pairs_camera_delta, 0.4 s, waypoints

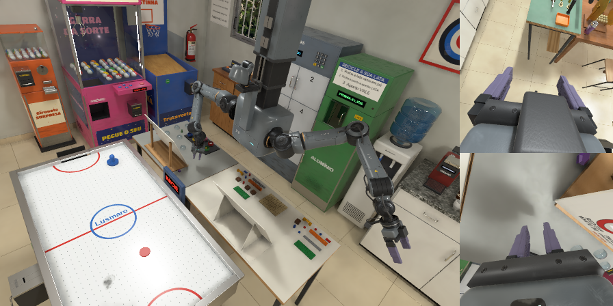R -248 32 1984, -18 70 69, -98 -18 -8, 30. L 698 405 1068, 38 92 4, -73 33 -60, 94. Base. Camera 1322, 13 -79 -60

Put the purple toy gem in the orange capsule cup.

R: position x=-41 y=+47 z=-54 rotation rx=+14.2 ry=-22.6 rz=-13.4 | L: position x=+0 y=+0 z=+0 | base forward=+0 left=+0 turn_left=+0.0
